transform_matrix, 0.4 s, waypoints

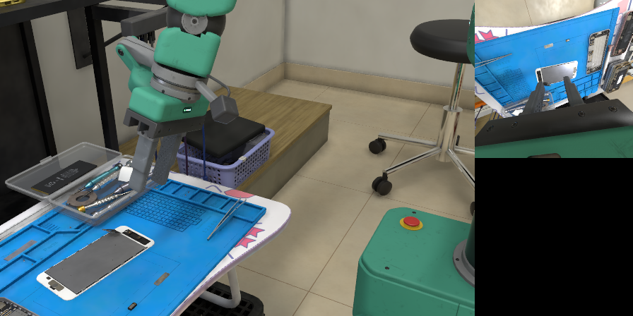R 452 465 548, 22 28 -94, -4 96 28, 38. Camera 57 906 879, 45 -76 -46, -86 -50 -1
matrix: -0.976 -0.038 0.216 0.452 0.024 0.960 0.280 0.465 -0.218 0.279 -0.935 0.548; gripper: 0.038

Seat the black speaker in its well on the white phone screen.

matrix: -0.966 -0.003 0.260 0.416 -0.001 1.000 0.008 0.568 -0.260 0.007 -0.966 0.475
